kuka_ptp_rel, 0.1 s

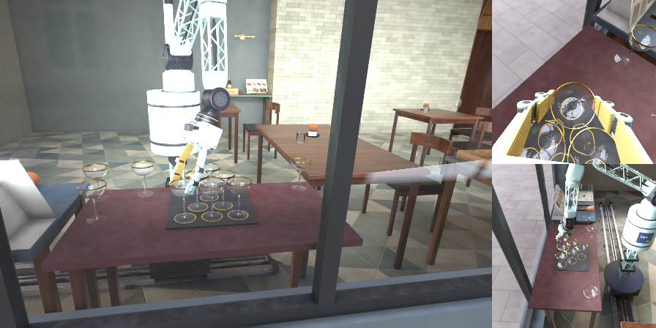R joints 77 57 117 82 -26 -12, 52 -723 910, -39 -24 -89, -53 85 0, 96. Torso joints 333. Base. Camera 90 -1791 1340, 17 93 -31, 98 -17 3

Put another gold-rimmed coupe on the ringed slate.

GRIP(129.9)
